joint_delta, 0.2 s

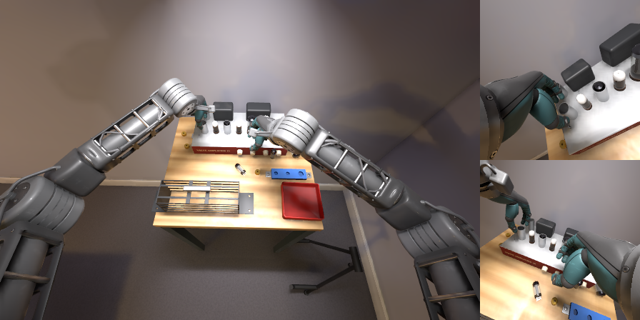R joints 59 31 -59 103 42 -75 68, 590 -33 155, 0 33 -94, 100 -1 -1, 35, tips 15 25 123, 23 76 125, 6 75 124, -10 40 65. L joints 72 29 -71 74 46 -68 46, 711 149 120, 0 1 -100, -100 1 0, 40, tips 15 -19 124, 24 -75 126, 7 -74 126, -10 -40 65. Torso joints 401. Head 1 59. Camera 228 1 649, 51 1 -86, 2 -100 0

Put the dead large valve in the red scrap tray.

R498511539412571604443498t500492501i501500500m500502501r500500501 L515503512508514480493501t500501500i500500500m500500500r500500500 E499500
